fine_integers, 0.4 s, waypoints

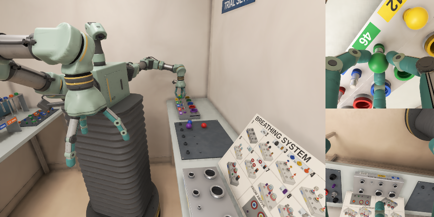R 330 -462 337, 0 0 -100, 0 100 0, 142, tips 0 -82 147, 71 41 147, -71 41 147. L 316 641 86, 0 0 -100, 0 100 0, 25, tips 0 19 146, 19 -11 146, -18 -10 146. Base. Camera 635 -763 583, -31 87 -39, 95 31 -5
32954,-46193,33688,-5,-31399,-25,14210,0,-8183,14668,7070,4080,14674,-7071,4081,14673,31550,64095,8631,22,-31415,-59,2514,0,1900,14613,1922,-1120,14601,-1762,-1040,14638,0,0,0

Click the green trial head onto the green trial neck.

32959,-46185,33692,-5,-31400,-38,14210,0,-8180,14669,7068,4079,14675,-7068,4079,14675,31520,64075,8589,21,-31418,-53,2401,0,1925,14620,1941,-1163,14604,-1819,-1049,14641,2,-1,1
